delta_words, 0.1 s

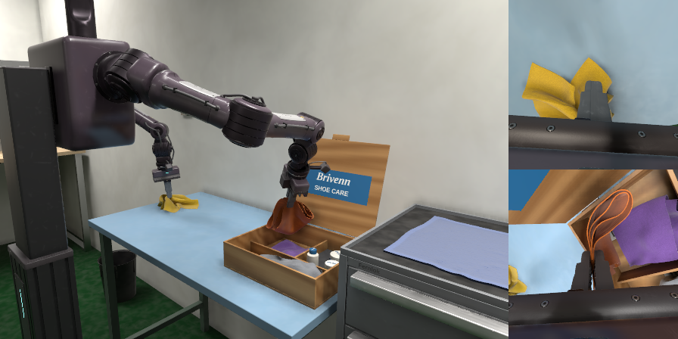R 113 354 1129, -13 90 43, 25 45 -86, 4. L -375 441 1529, 8 99 7, -93 10 -35, 0. Base. Camera 523, 0 21 98, 100 0 0

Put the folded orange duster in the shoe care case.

R right 1 down 4 near 2 tipaway 0 close 4 L right 0 B500500500
